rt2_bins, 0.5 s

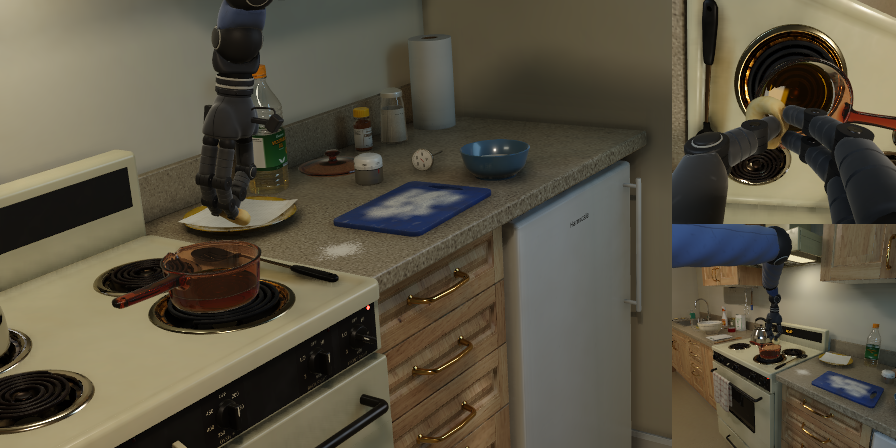R 960 133 162, 10 14 -98, -22 97 12, 1, tips 0 -15 177, 15 8 178, -15 8 179. Camera -287 1348 656, 61 -73 -30, -78 -62 -8

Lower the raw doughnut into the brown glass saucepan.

0 130 150 125 128 127 128 255 128 128 128 128 128 128 128 128 128
